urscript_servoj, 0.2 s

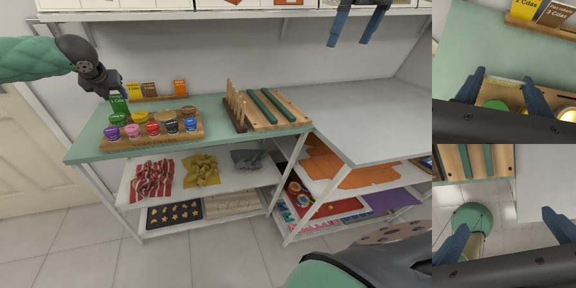R joints 16 119 5 115 124 -96 24, 505 -542 309, 0 0 -100, 0 -100 0, 110. L joints 109 44 -101 113 71 -70 66, 815 129 116, 57 -8 -81, -14 -99 0, 57. Torso joints 481. Base. Camera 138 -31 398, 70 -25 -67, -34 -94 0
servoj([0.2778, 2.0696, 0.0849, 2.0102, 2.1714, -1.6832, 0.4255]) # right
rq_move(0) # right
servoj([1.9080, 0.7720, -1.7704, 1.9778, 1.2394, -1.2203, 1.1531]) # left
rq_move(123) # left
set_torso([0.481])
set_base([0.000, 0.000, 0.0000])

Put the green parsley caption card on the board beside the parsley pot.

servoj([1.9058, 0.7719, -1.7708, 1.9797, 1.2327, -1.2181, 1.1575]) # left
rq_move(144) # left
set_base([0.000, 0.000, -0.0005])
